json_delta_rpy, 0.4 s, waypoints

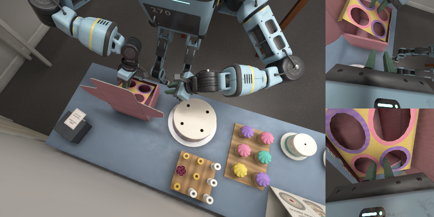R 463 -109 128, 43 -16 -89, 90 -2 44, 20. L 418 92 161, -1 -70 -71, -100 1 0, 22. Base. Camera 732 191 819, -31 -13 -94, -33 94 -2

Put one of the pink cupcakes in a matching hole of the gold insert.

{"right": {"position": {"x": 1.6, "y": -0.2, "z": -50.7}, "rotation": {"roll": 0.0, "pitch": 3.2, "yaw": 0.0}, "grip": 0.13}, "base": {"forward": 0.1, "left": 0.0, "turn_left": 0.0}}
